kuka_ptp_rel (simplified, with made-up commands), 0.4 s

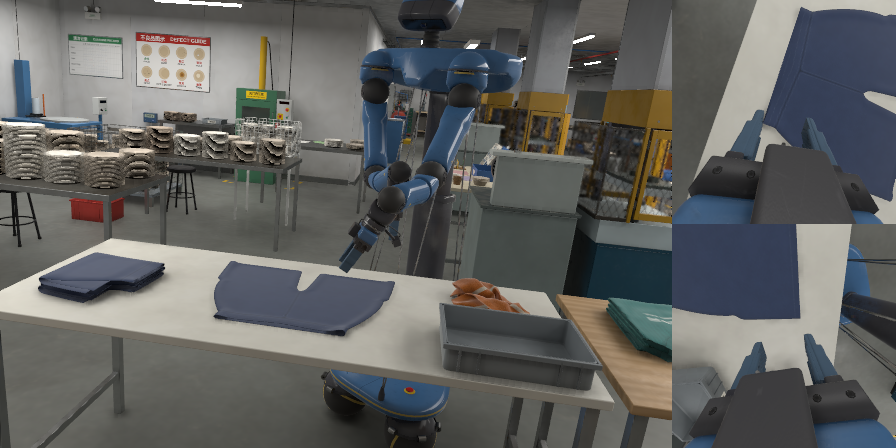R joints -56 19 91 0 -110 104, 339 169 201, 0 0 -100, -74 -67 0, 56. L joints 18 41 50 27 -77 -64, 718 316 206, 36 -35 -87, -69 -72 0, 56. Torso joints 815. Base. Camera 1739 1306 687, -68 -69 -25, -73 68 8

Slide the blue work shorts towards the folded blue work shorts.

R: PTP_REL {A1 0.05, A2 0.14, A3 0.66, A4 0.00, A5 -0.80, A6 -0.05}
L: PTP_REL {A1 0.02, A2 -0.25, A3 1.39, A4 -0.11, A5 -1.03, A6 0.51}
SET_torso({t1 -33.6})
